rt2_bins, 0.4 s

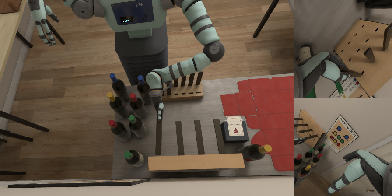R 329 -238 687, 0 0 -100, 100 0 0, 81, tips 13 -10 103, 18 89 104, 3 90 105. L 554 93 305, 97 -3 26, -26 -3 97, 5, tips 12 -28 105, 17 -44 106, 3 -47 105. Base. Camera 797 129 1140, -39 -10 -91, 2 99 -12

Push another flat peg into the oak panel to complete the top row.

0 128 128 128 128 128 128 0 128 128 128 128 128 128 128 128 128 129 129 129 104 134 137 255 128 128 128 128 128 128 128 128 128 128 128 128
